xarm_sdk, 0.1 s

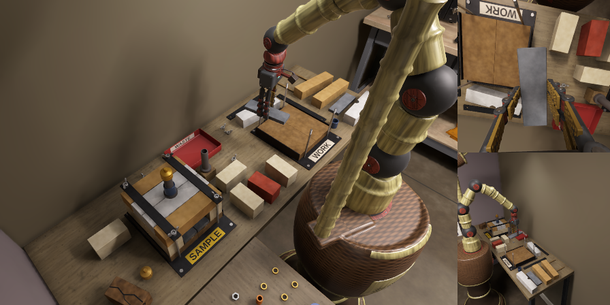R 466 117 211, 1 1 -100, -58 82 1, 53. Base. Camera -327 612 981, 62 -26 -74, -39 -92 0
arm.set_servo_cartesian([466.1, 116.6, 210.6, 179.7, 0.6, -144.6])
arm.set_gripper_position(342)
base.move(0.0, 0.0, 0.0)

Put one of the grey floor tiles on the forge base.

arm.set_servo_cartesian([467.2, 60.6, 210.2, 180.0, 0.1, -148.1])
arm.set_gripper_position(263)
